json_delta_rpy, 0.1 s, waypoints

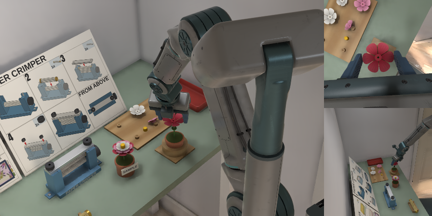R 549 -122 136, 26 -29 -92, -75 -66 -1, 65. Camera -467 574 1158, 66 -42 -62, -57 -82 -4

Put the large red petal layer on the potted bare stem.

{"arm": {"position": {"x": -0.1, "y": -1.2, "z": -1.4}, "rotation": {"roll": 0.4, "pitch": 0.4, "yaw": -0.1}, "grip": 0.56}}
